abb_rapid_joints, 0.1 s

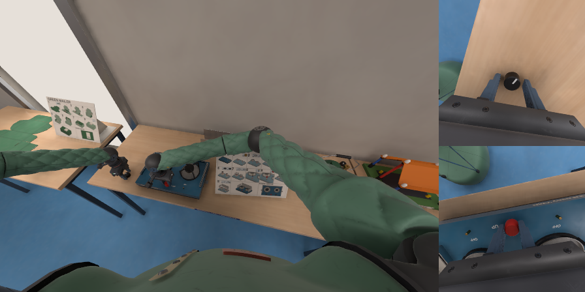R joints 64 1 -103 89 -117 78 -71, 556 277 74, 0 0 -100, 25 97 0, 28. L joints 78 64 -122 90 82 -46 -60, 666 565 18, 1 0 -100, 100 -2 1, 47. Torso joints 884. Base. Head -4 49. Camera 143 3 860, 65 -5 -76, -7 -100 1
T_ROB_R: MoveAbsJ [63.7,0.9,-102.5,89.5,-117.1,78.0,-71.3], vmax, fine, tool0;
T_ROB_R: g_MoveTo 28.1;
T_ROB_L: MoveAbsJ [78.0,63.9,-122.5,90.2,82.0,-46.3,-59.8], vmax, fine, tool0;
T_ROB_L: g_MoveTo 47.5;
Set_torso [884.3];
Set_base [0.0,0.0,0.0];
Set_head [-3.9,48.6];

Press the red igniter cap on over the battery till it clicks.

T_ROB_R: MoveAbsJ [63.6,0.9,-102.7,89.5,-117.3,77.8,-71.3], vmax, fine, tool0;
T_ROB_R: g_MoveTo 1.4;
